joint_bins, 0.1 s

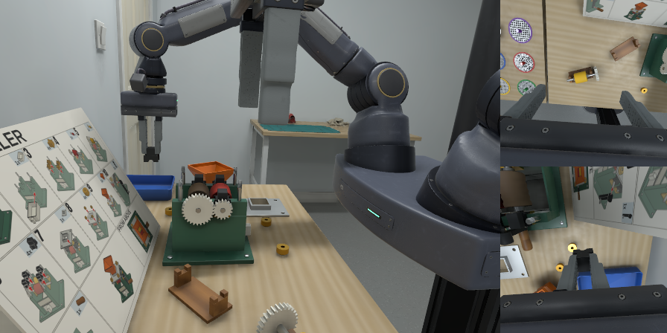R joints -1 51 8 69 -29 65 -70, 592 -174 178, 0 0 -100, 100 -1 0, 17. L joints -1 14 1 95 -21 73 8, 438 269 325, 0 0 -100, 0 -100 0, 110. Torso joints 529. Base. Camera 490 552 345, -16 -95 -27, -99 15 6

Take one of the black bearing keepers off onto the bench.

133 136 127 124 127 122 124 0 128 128 128 128 128 128 128 255 128 128 128 128
